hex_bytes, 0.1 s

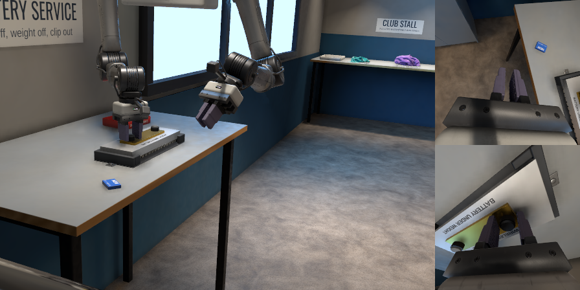R -247 374 1381, 0 100 0, -71 0 -70, 36. L -16 263 1146, -48 70 -52, -73 0 68, 12. Base. Camera 442, 1 27 96, 100 -5 0

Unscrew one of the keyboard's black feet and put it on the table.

800800800800800800FFF800800800800800800DEB800800800
